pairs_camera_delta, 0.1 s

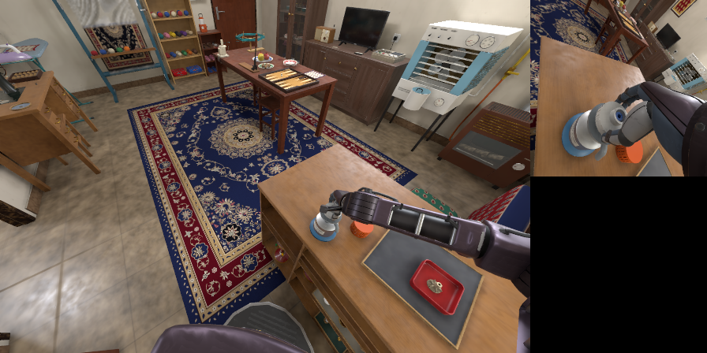R 231 112 598, 0 66 75, 21 -74 64, 49, tips 13 7 105, 20 70 105, 5 69 105, -8 36 47, -18 35 43. Base. Camera 669, 0 -66 -75

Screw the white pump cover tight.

position x=-2 y=+0 z=+2 rotation rx=-0.5 ry=-2.3 rz=-3.3 grip=-21 thumb thumb_x=+1 thumb_y=+0 thumb_z=+0 index index_x=+0 index_y=-1 index_z=+0 middle middle_x=+0 middle_y=-1 middle_z=+0 ring ring_x=+0 ring_y=-1 ring_z=+1 little little_x=+0 little_y=+0 little_z=+0 | base forward=+0 left=+0 turn_left=+0.0
